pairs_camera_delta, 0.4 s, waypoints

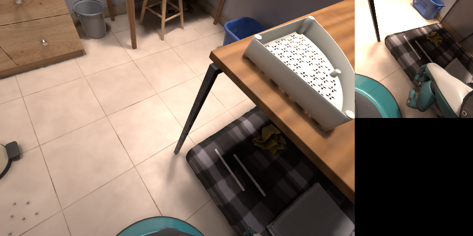R 225 452 574, -38 55 74, 46 -58 67, 15, tips 17 26 106, 17 68 108, 6 43 74, -10 40 66, -21 39 60. Base. Head -17 32. Camera 1019, 15 -49 -86

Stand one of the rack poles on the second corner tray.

position x=+51 y=-86 z=+116 rotation rx=+9.6 ry=+14.6 rz=-11.5 grip=+1 thumb thumb_x=+0 thumb_y=+0 thumb_z=+0 index index_x=+0 index_y=+0 index_z=+0 middle middle_x=+0 middle_y=+0 middle_z=+0 ring ring_x=+0 ring_y=+0 ring_z=+0 little little_x=+0 little_y=+0 little_z=+0 | base forward=+0 left=+0 turn_left=+0.0
